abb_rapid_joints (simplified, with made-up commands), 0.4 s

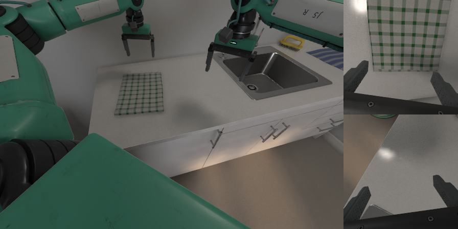R joints 109 5 -90 78 -72 95 -106, 572 85 1118, 0 0 -100, 0 100 0, 110. L joints 121 63 -114 87 102 -95 48, 600 487 1076, 0 3 -100, -45 89 2, 110. Torso joints 597. Camera 122 41 1383, 55 32 -77, 50 -87 0
T_ROB_R: MoveAbsJ [109.3,5.1,-90.3,78.4,-71.6,95.1,-105.9], v10, fine, tool0;
T_ROB_R: g_MoveTo 110.0;
T_ROB_L: MoveAbsJ [120.7,62.9,-113.6,86.9,101.6,-95.0,48.2], v10, fine, tool0;
T_ROB_L: g_MoveTo 110.0;
Set_torso [597.5];

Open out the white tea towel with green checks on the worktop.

T_ROB_R: MoveAbsJ [109.3,5.2,-90.3,78.5,-71.6,95.1,-105.8], v10, fine, tool0;
T_ROB_L: MoveAbsJ [109.3,56.3,-107.0,75.8,99.5,-91.5,51.2], v200, fine, tool0;
